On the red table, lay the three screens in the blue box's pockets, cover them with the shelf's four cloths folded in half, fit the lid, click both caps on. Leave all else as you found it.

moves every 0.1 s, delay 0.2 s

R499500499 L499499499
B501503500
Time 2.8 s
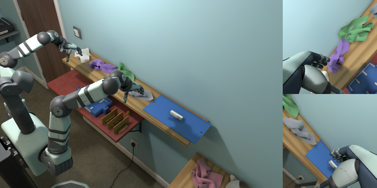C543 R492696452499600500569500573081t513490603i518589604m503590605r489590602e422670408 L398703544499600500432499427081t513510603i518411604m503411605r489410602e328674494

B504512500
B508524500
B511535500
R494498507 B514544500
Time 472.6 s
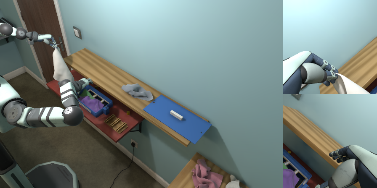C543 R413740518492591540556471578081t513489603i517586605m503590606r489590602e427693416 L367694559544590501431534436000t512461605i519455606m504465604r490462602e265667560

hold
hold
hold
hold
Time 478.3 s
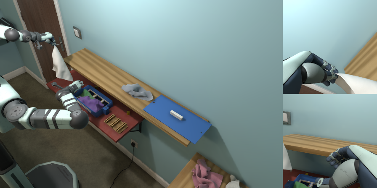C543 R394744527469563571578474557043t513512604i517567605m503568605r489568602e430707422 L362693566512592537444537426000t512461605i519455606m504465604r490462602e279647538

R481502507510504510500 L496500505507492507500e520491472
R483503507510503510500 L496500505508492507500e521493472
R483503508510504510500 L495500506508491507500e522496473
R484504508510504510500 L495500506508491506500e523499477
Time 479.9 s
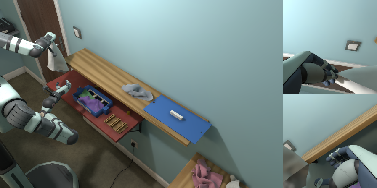C543 R371749539466507594594500534044t513511604i517567605m503568605r489568602e402771443 L356693576463569562461550422000t512460604i519455606m504465604r490462602e310645504

hold
hold
hold
L498499499
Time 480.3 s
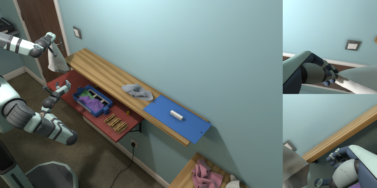C543 R371749538466507594594500534044t513511604i517567605m503568605r489568602e401771442 L356693576463569562462550422000t512460604i519455606m504465604r490462602e310645504

hold
hold
hold
hold
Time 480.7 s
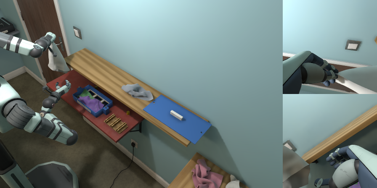C543 R371749538466507594594500534044t513511604i517567605m503568605r489568602e401771442 L356693576463569562462550422000t512460604i519455606m504465604r490462602e310645504

hold
hold
hold
hold
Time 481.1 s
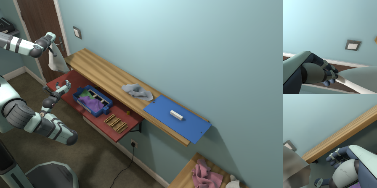C543 R371749538466507594594500534044t513511604i517567605m503568605r489568602e401771442 L356693576463569562462550422000t512460604i519455606m504465604r490462602e310645504

hold
hold
hold
hold
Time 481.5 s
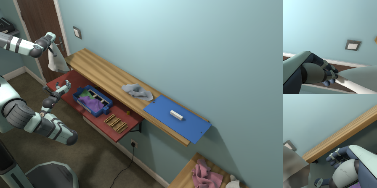C543 R371749538466507594594500534044t513511604i517567605m503568605r489568602e401771442 L356693576463569562462550422000t512460604i519455606m504465604r490462602e310645504

hold
hold
hold
hold
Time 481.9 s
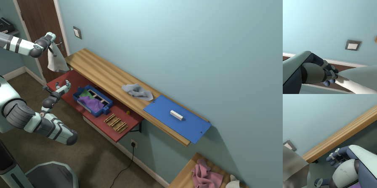C543 R371749538466507594594500534044t513511604i517567605m503568605r489568602e401771442 L356693576463569562462550422000t512460604i519455606m504465604r490462602e310645504

hold
hold
hold
hold
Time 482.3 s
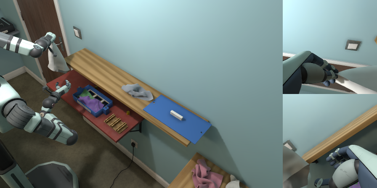C543 R371749538466507594594500534044t513511604i517567605m503568605r489568602e401771442 L356693576463569562462550422000t512460604i519455606m504465604r490462602e310645504

hold
hold
hold
hold
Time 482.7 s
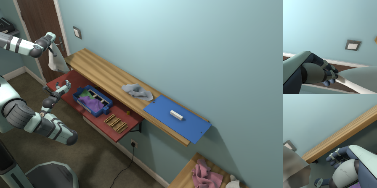C543 R371749538466507594594500534044t513511604i517567605m503568605r489568602e401771442 L356693576463569562462550422000t512460604i519455606m504465604r490462602e310645504

hold
hold
hold
hold
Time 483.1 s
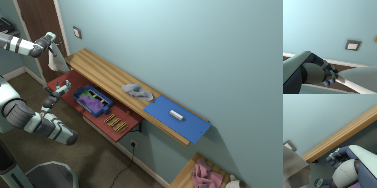C543 R371749538466507594594500534044t513511604i517567605m503568605r489568602e401771442 L356693576463569562462550422000t512460604i519455606m504465604r490462602e310645504

hold
hold
hold
hold
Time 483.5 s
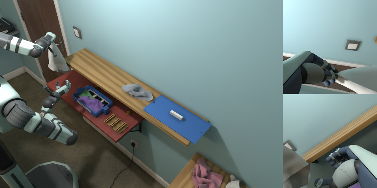C543 R371749538466507594594500534044t513511604i517567605m503568605r489568602e401771442 L356693576463569562462550422000t512460604i519455606m504465604r490462602e310645504

hold
hold
hold
hold
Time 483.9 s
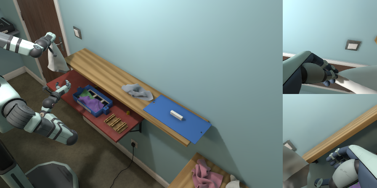C543 R371749538466507594594500534044t513511604i517567605m503568605r489568602e401771442 L356693576463569562462550422000t512460604i519455606m504465604r490462602e310645504

Rt500497500i500503500m500502500r500502500
R498499500501501500500t500494500i500506500m500506500r500506500
R497499500502502499500t500493500i500507500m500507500r500507500 L499499498
R496498501502502498500e489508501 L499499497
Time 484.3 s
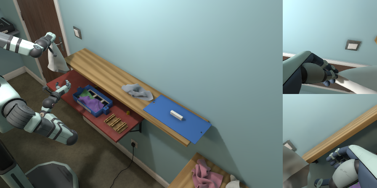C543 R371749538466507594594500534046t513510604i517569605m503569605r489569602e401771442 L356693576463569562462550422000t512460604i519455606m504465604r490462602e310645504

R493497502503503497500e483511501 L500499496
R492497502505504496500t500499500e479512502 L501500496
R491496503506505495500e475514502 L501500495
R491497503506505495500e472514501 L501500494
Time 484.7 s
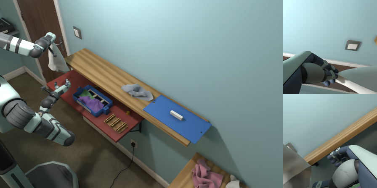C543 R370749539470504595595495530058t513504604i517574605m503575605r489575602e396774443 L357693575463569562462550422000t512460604i519455606m504465604r490462602e310645504

R491496503506506495500e472513500 L501499494
R490496503506506495500e472511500 L501499494
R491496504507506495500e477508503 L502500494
R491497504507505495500e479506503 L502500494
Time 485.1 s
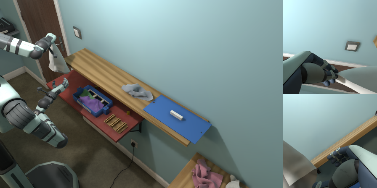C543 R367747541478497598597486521058t512504604i517575605m503575605r489575602e384780443 L358693573463569562462550422000t512460604i519455606m504465604r490462602e311645502

R491496505506505495500e478506503 L502500494
R492496506506505495500e480503506 L502499493
R492496509506505495500 L502499493
R492495511506505495500 L502499493
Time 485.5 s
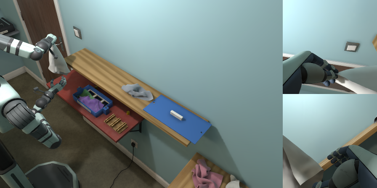C543 R363745543486489598597477511058t512504604i517575605m503575605r489575602e374783444 L359693570463569562462550422000t512460604i519455606m504465604r490462602e312646501

R492495513506505494500 L502500493
R493496514506505494500 L502500493
R493496513506504495500 L503500493
R493496512505504495500 L502499494e503501503
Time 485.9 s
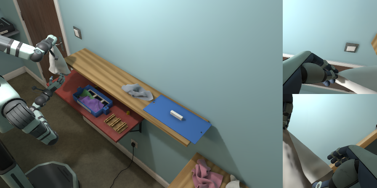C543 R360744549492481598595468501058t512504604i517575605m503575605r489575602e368783450 L360693567463569562462550422000t512460604i519455606m504465604r490462602e313646499

R495496509504503496500e490498510 L501499495
R497497506503502497500e490500505 L500499497
R498499503e492501501 L500500497
R499499501e493501499
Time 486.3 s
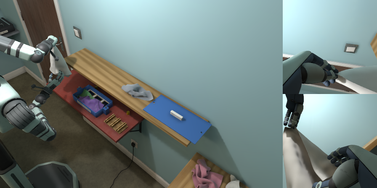C543 R358742554496475597592462494058t512504604i517575605m503575605r489575602e364782456 L362693566463569562462550422000t512460604i519455606m504465604r490462602e314647499

L500499498
hold
hold
R499499499500501500500
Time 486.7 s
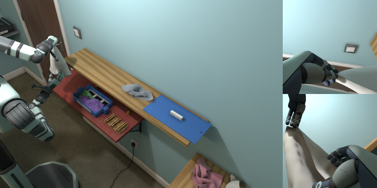C543 R358742554496474597592461493058t512504604i517575605m503575605r489575602e361782456 L362693565463569562462550422000t512460604i519455606m504465604r490462602e314647499

hold
hold
hold
hold
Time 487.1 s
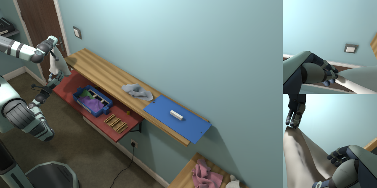C543 R358742554497474597592461493058t512504604i517575605m503575605r489575602e360782456 L362693565463569562462550422000t512460604i519455606m504465604r490462602e314647499

hold
hold
hold
hold
hold
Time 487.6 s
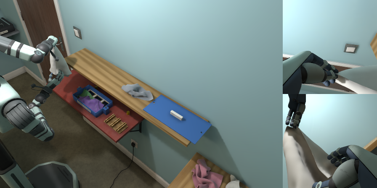C543 R358742554497474597592461493058t512504604i517575605m503575605r489575602e360782456 L362693565463569562462550422000t512460604i519455606m504465604r490462602e314647499

hold
hold
hold
hold
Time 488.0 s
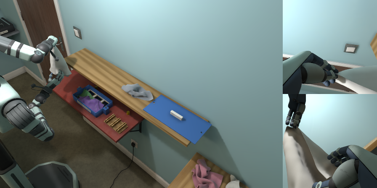C543 R358742554497474597592461493058t512504604i517575605m503575605r489575602e360782456 L362693565463569562462550422000t512460604i519455606m504465604r490462602e314647499

hold
hold
hold
hold
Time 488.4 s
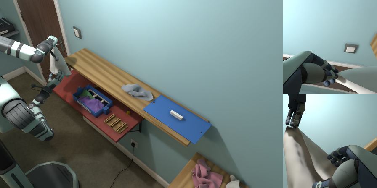C543 R358742554497474597592461493058t512504604i517575605m503575605r489575602e360782456 L362693565463569562462550422000t512460604i519455606m504465604r490462602e314647499

hold
hold
hold
hold
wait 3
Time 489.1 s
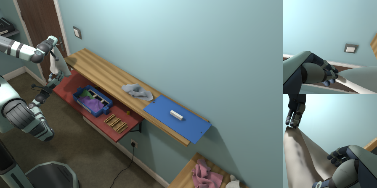C543 R358742554497474597592461493058t512504604i517575605m503575605r489575602e360782456 L362693565463569562462550422000t512460604i519455606m504465604r490462602e314647499

hold
hold
hold
hold
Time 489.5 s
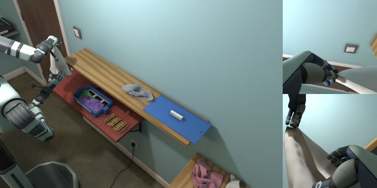C543 R358742554497474597592461493058t512504604i517575605m503575605r489575602e360782456 L362693565463569562462550422000t512460604i519455606m504465604r490462602e314647499

hold
hold
hold
hold
hold
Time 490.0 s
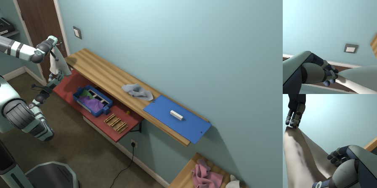C543 R358742554497474597592461493058t512504604i517575605m503575605r489575602e360782456 L362693565463569562462550422000t512460604i519455606m504465604r490462602e314647499

hold
hold
hold
hold
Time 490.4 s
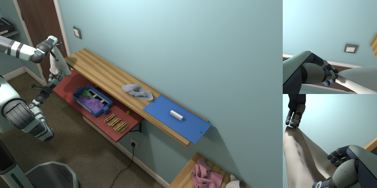C543 R358742554497474597592461493058t512504604i517575605m503575605r489575602e360782456 L362693565463569562462550422000t512460604i519455606m504465604r490462602e314647499

hold
hold
hold
Re507498504
R499500499e515495510
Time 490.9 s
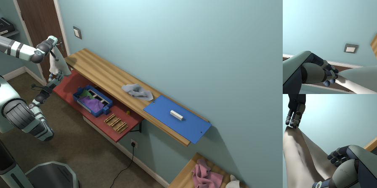C543 R358742554497474597592461493058t512504604i517575605m503575605r489575602e360782456 L362693565463569562462550422000t512460604i519455606m504465604r490462602e314647499

Re518492513
Re517491514
hold
hold
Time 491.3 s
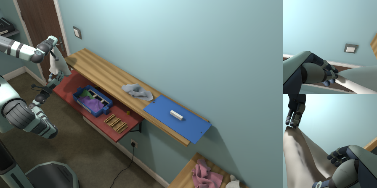C543 R358742554497474597592461493058t512504604i517575605m503575605r489575602e365780460 L362693565463569562462550422000t512460604i519455606m504465604r490462602e314647499

R499499500
R499499501
R499499503
R499499504e496501500
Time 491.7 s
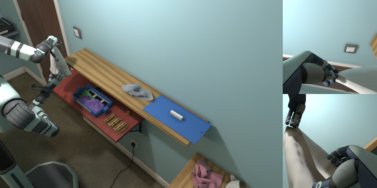C543 R358742555497474597592462493058t512504604i517575605m503575605r489575602e367779462 L362693565463569562462550422000t512460604i519455606m504465604r490462602e314647499

R500499505
R501500505
R502499505
R503499504
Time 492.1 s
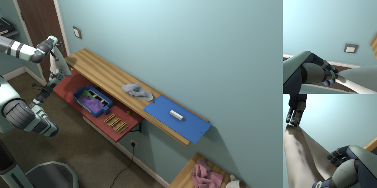C543 R358742557497474597592462493058t512504604i517575605m503575605r489575602e366779462 L362693565463569562462550422000t512460604i519455606m504465604r490462602e314647499

R503499504
R503500504
R503499504
R503499504
